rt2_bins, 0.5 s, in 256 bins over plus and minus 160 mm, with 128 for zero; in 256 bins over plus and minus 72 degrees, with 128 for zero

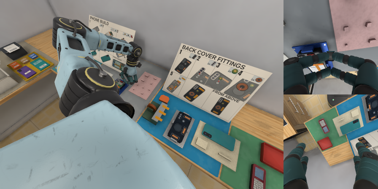R 545 -164 332, 0 0 -100, 0 100 0, 112, tips 19 -66 131, 19 66 131, -19 66 131, -19 -66 131. L 273 528 49, -33 -8 -94, 23 -97 0, 4, tips 19 10 109, 19 -11 110, -19 -6 108, -19 7 108. Base. Head 58 55. Camera 92 63 624, 30 48 -82, 85 -53 0

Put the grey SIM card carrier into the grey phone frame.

0 128 128 128 128 128 128 0 128 128 128 128 128 128 128 128 128 128 128 128 117 131 127 128 123 60 255 128 128 128 128 128 128 128 128 128 128 128 128 128 128 128 128 128
